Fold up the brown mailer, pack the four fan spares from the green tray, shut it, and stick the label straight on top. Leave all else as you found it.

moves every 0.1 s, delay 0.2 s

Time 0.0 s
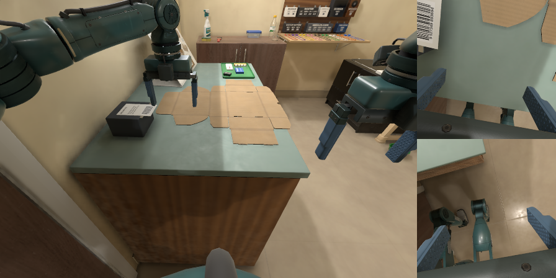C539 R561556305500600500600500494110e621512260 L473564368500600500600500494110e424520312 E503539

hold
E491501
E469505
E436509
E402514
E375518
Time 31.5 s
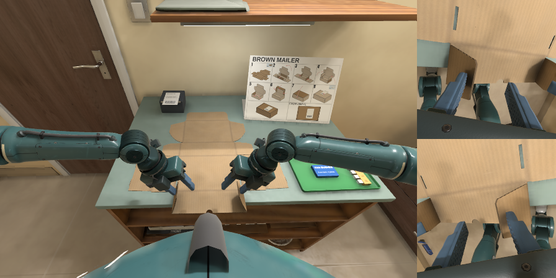C545 R518624319462592499592538501055e607562289 L477623319539592501592461501055e389548294 E500545

R549504525500500488500e508489495 L450504523499500512500
R548509528500500490500e506491496 L450509526500500510500
R548514530500500491500e504495497 L451514528500500508500
R546517530500500493500 L454517529500500507500
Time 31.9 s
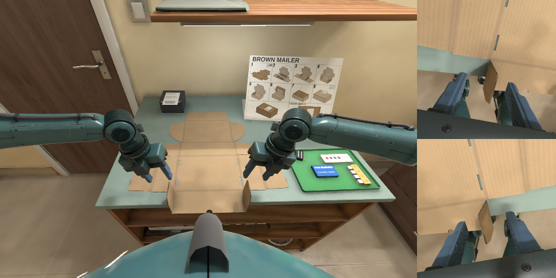C545 R537620327480598500598520501055e611555288 L458619326520598500598480501055e385543291 E500545

R544522529500500494500 L456521528500500506500e500503500
R539525527500500495500 L461525526500500504500
R530528521 L470528521500500503500
R520529514 L480529514
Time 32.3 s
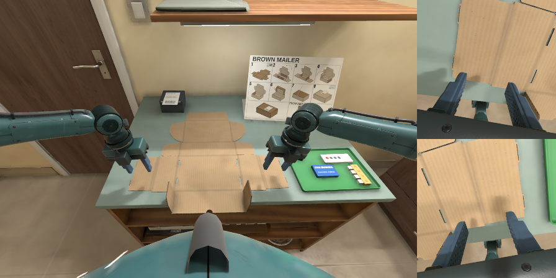C545 R557627339490600499600510501055e612554286 L438626338510600500600490501055e383543289 E500545

R509526508501500499500 L491526507
R502522503 L498521503
R499515501 L501515501
R498509500 L502509500
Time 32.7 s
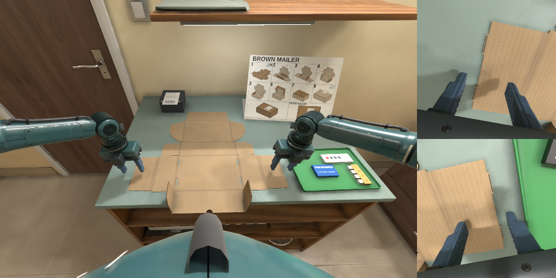C545 R566639346493600499600507501055e609560288 L429639345507600500600493501055e386549291 E500545

R493504500 L507504500
R486503499 L513502500
R483503499 L514501501
R485502499 L511500501
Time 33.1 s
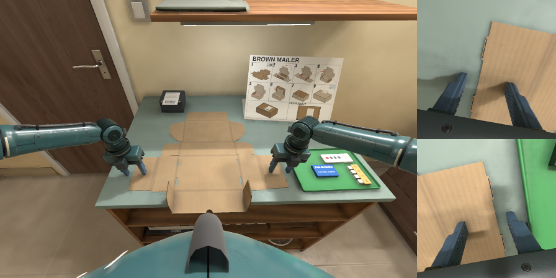C545 R565642346494600500600506501056e608561289 L431642345507600500600493501055e388551293 E500545

Re498498502 L506500500
R493501499 L503499500
hold
hold
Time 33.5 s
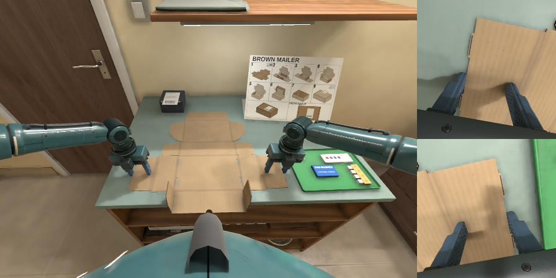C545 R562643346495600499600505501057e607561290 L434642345506600500600494501057e389551294 E500545

R493499499 L503497500
R493497499 L504496500
R493493500500500502500 L505492500500500500500
R492488500500500500500 L507487500500500501500
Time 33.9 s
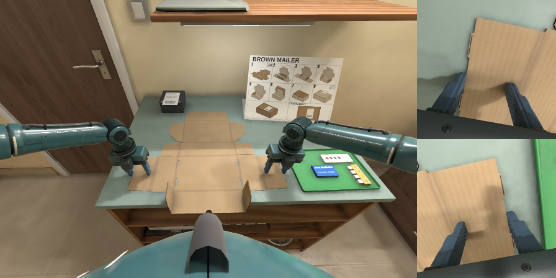C545 R562643346495600499600505501057e607561290 L433642345506600500600494501057e389551294 E500545

R489483500500500497500 L510483500500501504500
R486481499500500494500 L513482501500501507500e510488510
R482481499500500491500 L517482500500501509500e516486515
R479484499500500489500 L519483500500500510500
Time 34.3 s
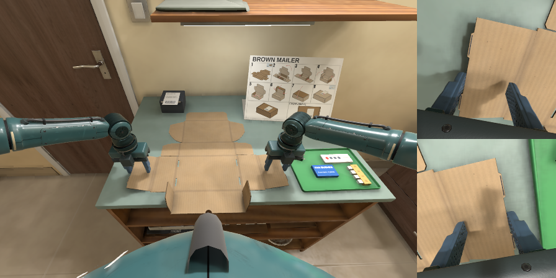C545 R561637346500600499600500500058e606559291 L434637345500600500600500501058e389549295 E500545

R476487499500499489507 L522486500500500511507
R475489499500499491500 L522489500500501510500
R479493500500499494500 L518492500500501507500
R486496501500500498500 L511495502500500503500
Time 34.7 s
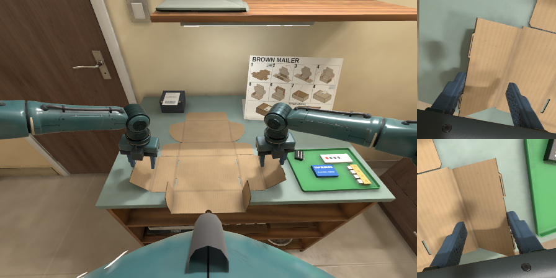C545 R555630347520598500598480500058e600555298 L440629345481598500598519501058e397543302 E500545

R497495506500500504500 L500494507500500498500
R506493514500499509500 L492492514500500492500
R509493524500500511500 L490492524500500489500
R504495531500500512500 L495496532500500488500
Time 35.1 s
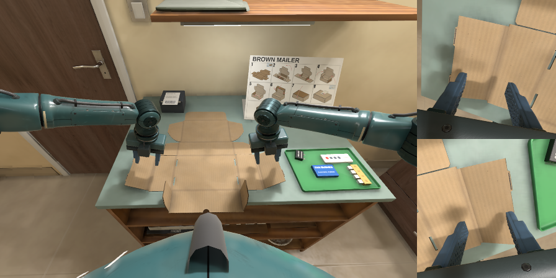C545 R553626349520598500598480501055e596554300 L442625348481598500598519501055e400541303 E500545

R496501537500500512500 L503501538500500488500
R490507540500500512500e477505512 L509506541500500488500e519512510
R486514537500500510500 L513514537500500490500e526516512
R485520531501500508500 L515520531501500492500e529520512
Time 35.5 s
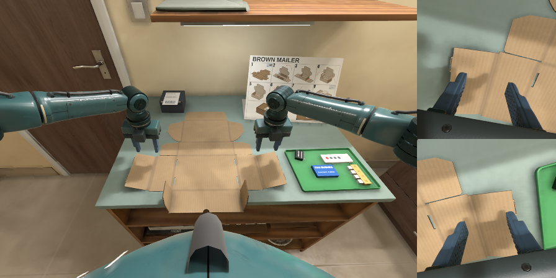C545 R552626361504600499600496501055e594555301 L442625361496600500600504501055e401544304 E500545

R486526520501500506500 L514526521501500494500e527522510
R489529512 L511528513
R492526505 L508526506
R495521502 L505521502
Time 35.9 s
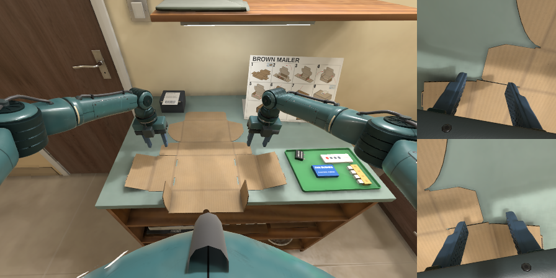C545 R547635373493600499600507501055e582559306 L448634372507600500600493501055e413552308 E500545

R498514500 L502514500
R497509499 L502508500
R491504500500500500500 L510504500
R483504500 L517502500
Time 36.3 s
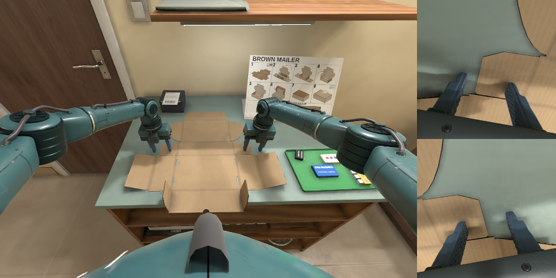C545 R545642373493600500600507501055e575564307 L450642373507600500600493501055e418558309 E500545

R480503500 L516501501
R484503499 L509501501
R488502499 L505500500
L502499500
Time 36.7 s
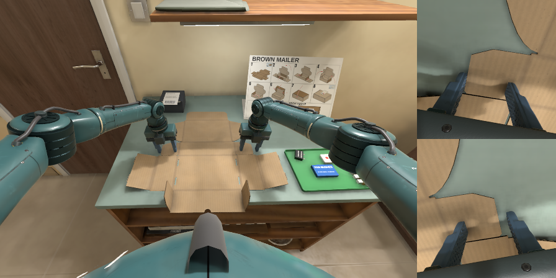C545 R541642374495600499600505501056e572565308 L455642373506600500600494501056e422559310 E500545

hold
hold
hold
R495501499500501502500 L502500502500501499500
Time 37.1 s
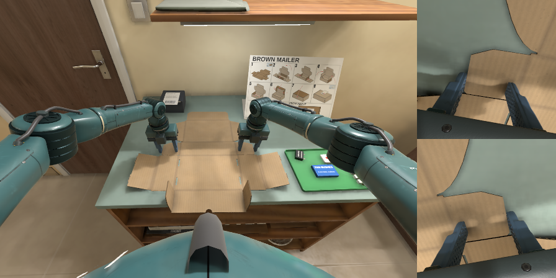C545 R540642374495600499600505501057e571565308 L456642373506600500600494501056e423559310 E500545

R495501498 L503501503500502499500
hold
L504499500
hold
hold
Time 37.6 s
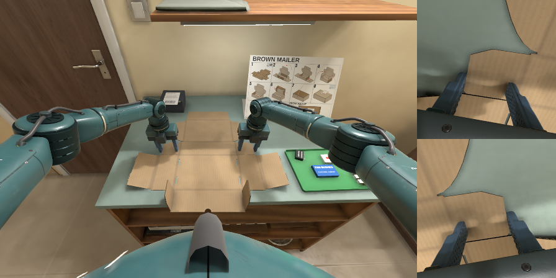C545 R540642374495600500600505500057e571565308 L456642374506600500600494500057e424559310 E500545

L503500500
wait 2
R496500498 L504499500
R495498499 L504497500
R494493500 L506492500
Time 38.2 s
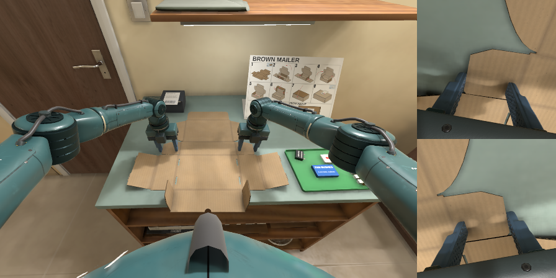C545 R540642374495600500600505500057e571565308 L456642374506600500600494500057e424559310 E500545

R492487500500500501500 L507487500500500500500
R489483500500500500500 L510483500500500501500
R486481500500500499500 L512482499500500501500
R484483499500500499500 L514484499500501501500
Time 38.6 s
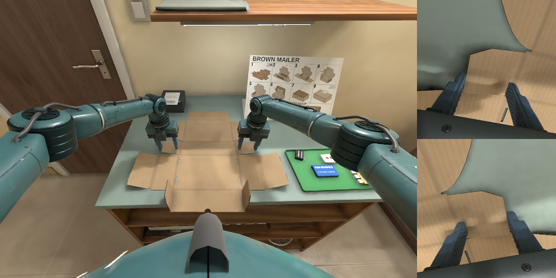C545 R539639374495600500600505499057e572564308 L456638374505600500600495500057e423557311 E500545

R485486499500499500500 L513488499e505490503
R492493499499499504500 L506493499500500497500
R501499499499500508500 L496500500500500492500
R512508499500500513500 L486509500500500487500
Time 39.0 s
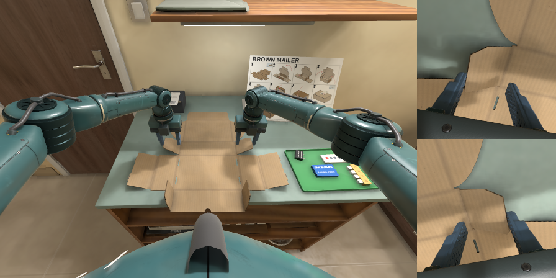C545 R536632374497600500600503500056e572560310 L460631374503600501600497499056e423552312 E500545

R518513500501500516500 L480514500500500484500
R515517500500500517500 L486517500500500483500
R506516501500500516500 L495516501500500484500
R496508500500500514500 L505508500500500486500
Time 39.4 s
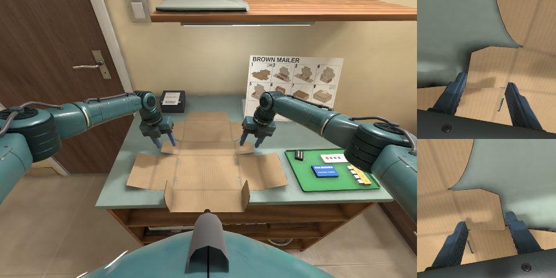C545 R541637374477597500597523499055e580565306 L454636374524597500597476499055e415558308 E500545

R488498500500500512500 L512497500500500488500
R483487500500500510500e503498500 L517487500500500490500
R480481500500500508500 L520481500500500492500
R470478500500500507500 L529479499500501493500
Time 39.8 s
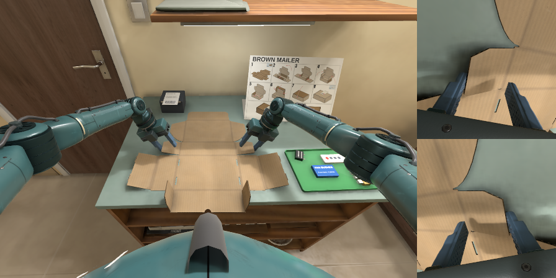C545 R539638374461592500592539499057e580568304 L456637374539592500592461500057e414562306 E500545

R465481499500500505500 L534482499e507492504
R463488499 L536488500500500498500e514492508
R462496500 L539497500
R463508500 L536507500
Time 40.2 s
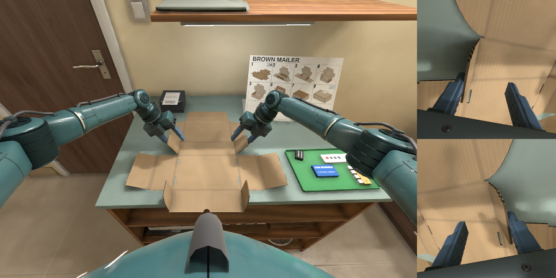C545 R528629374454589500589546499056e580566305 L468629374546589500589454499056e414560307 E500545

R468515500500500501500 L530514500500500499500
R477519499 L523518500
R484520499 L516519500
R493513500 L508512500
